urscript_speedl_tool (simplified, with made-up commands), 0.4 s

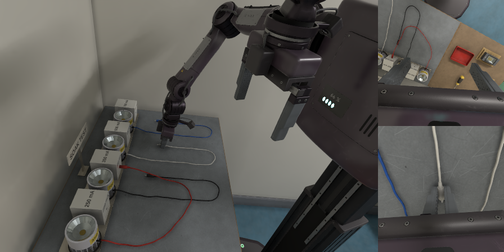R -21 705 756, -16 99 0, 0 0 -100, 11. L 150 216 339, 0 100 0, 35 0 -94, 110. Base. Camera 719, 8 61 79, 99 -13 0

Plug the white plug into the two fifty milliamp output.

right: speedl(in_tool([-0.017, 0.021, -0.060, 0.00, 0.00, 0.00]), a=5)
right: rq_move(255)
left: speedl(in_tool([0.000, 0.000, 0.000, 0.00, 0.00, 0.00]), a=5)
left: rq_move(0)
set_base([0.000, 0.000, 0.000])
